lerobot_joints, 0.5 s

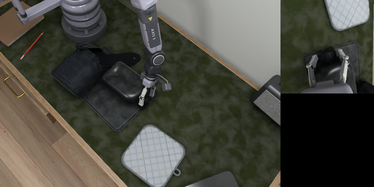R joints -3 60 101 -70 19 -122, 489 -40 53, 22 -30 -93, 17 -93 34, 60. Camera 785 -358 945, -33 31 -89, 64 77 3
{"j1.pos": -2.6, "j2.pos": 60.1, "j3.pos": 100.9, "j4.pos": -70.4, "j5.pos": 19.3, "j6.pos": -121.9, "grip.pos": 65}

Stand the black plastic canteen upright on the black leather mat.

{"j1.pos": -1.8, "j2.pos": 63.0, "j3.pos": 98.8, "j4.pos": -73.1, "j5.pos": 18.8, "j6.pos": -119.9, "grip.pos": 63}
